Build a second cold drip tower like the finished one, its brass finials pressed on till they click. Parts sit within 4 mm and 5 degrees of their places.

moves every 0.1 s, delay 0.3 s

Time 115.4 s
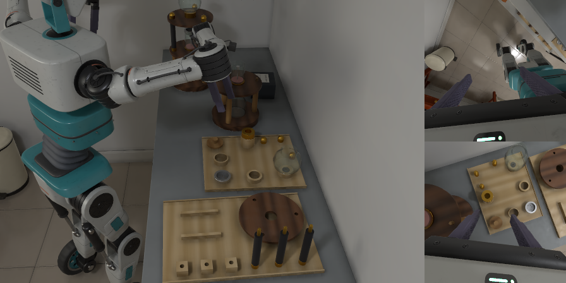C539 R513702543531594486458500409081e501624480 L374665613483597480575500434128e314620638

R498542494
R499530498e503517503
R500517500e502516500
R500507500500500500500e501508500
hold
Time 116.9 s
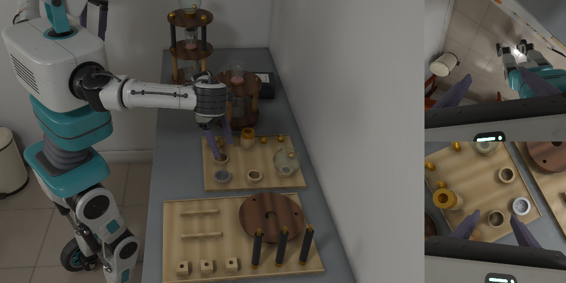C539 R511732521529594482447500415081e499641464 L383665613481597482568500427128e326620643

B500500478
R500500501 L499500501
R500500502
hold
hold
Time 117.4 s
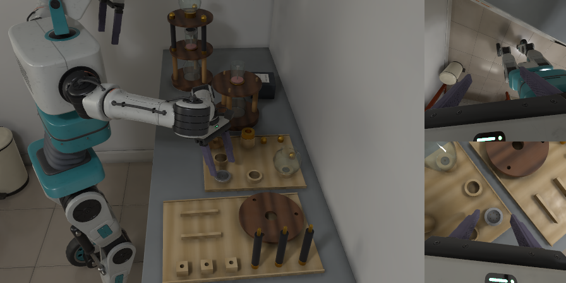C539 R510732497525594478433500425081e487641443 L400665609478596486554500416128e348619649

hold
R500505500
R500511500
R500517500
R500521500
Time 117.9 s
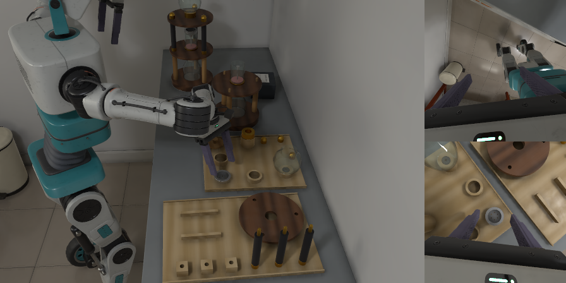C539 R510732498525594477434500425081e488641444 L399665610478597486554500416128e348619649

R501518499
R501513499
R500507500
R500503501
hold
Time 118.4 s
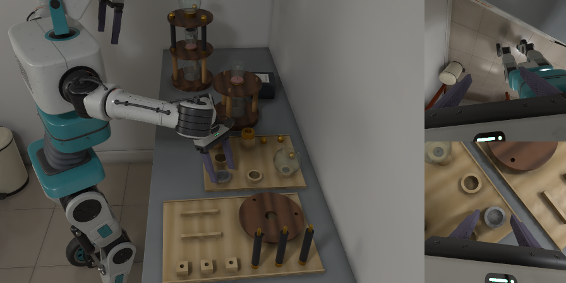C539 R510741498525594477434500425081e489644446 L399665610478597486554500416128e348619649

hold
R500500500500500500469
hold
hold
hold
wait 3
